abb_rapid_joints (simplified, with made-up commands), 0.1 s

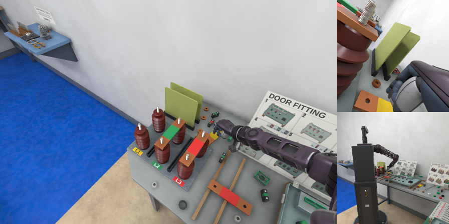R joints 33 60 -66 79 133 -5 -62, 519 -292 71, 27 21 -94, 89 31 33, 0, tips 18 37 67, 14 40 105, 5 36 63, -8 34 56, -18 32 50. Torso joints 807. Base. Head -9 49. Camera 128 -16 706, 65 -10 -75, -15 -99 0
MoveAbsJ [32.6,59.5,-66.5,78.6,132.7,-4.9,-61.8], v10, fine, tool0;
g_MoveTo 0.0;
Set_thumb [17.9,37.0,67.4];
Set_index [14.4,40.5,104.7];
Set_middle [5.3,36.4,62.7];
Set_ring [-8.4,34.1,55.6];
Set_little [-18.4,32.5,50.4];
Set_torso [807.1];
Set_base [0.0,0.0,0.0];
Set_head [-8.6,48.8];

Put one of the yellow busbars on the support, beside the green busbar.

MoveAbsJ [33.0,59.5,-67.1,78.7,132.6,-4.6,-61.6], v80, fine, tool0;
Set_thumb [17.8,36.9,67.2];
Set_index [14.3,40.8,104.5];
Set_middle [5.5,36.3,63.1];
Set_ring [-8.5,33.7,55.5];
Set_little [-18.3,32.5,50.3];
Set_base [-9.2,-40.6,3.1];
